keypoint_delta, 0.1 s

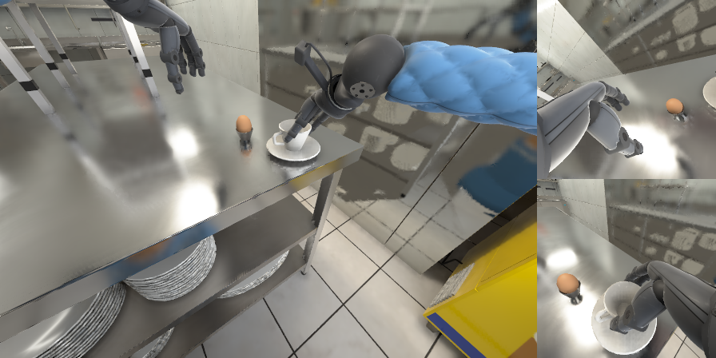R 66 202 421, -50 84 21, 39 0 92, 67, tips 18 5 124, 27 90 125, 6 87 125, -16 84 121. L -174 93 447, 2 99 14, -14 14 -98, 74, tips 17 -1 123, 28 -92 125, 6 -92 125, -17 -92 121. Camera 632, 0 65 76, 100 0 0

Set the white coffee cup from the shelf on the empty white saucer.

R500501500505501514493501487t500505500i500496500m500499500r500500500 L500500500499500495501499504t500500500i501500500m500500500r500500500
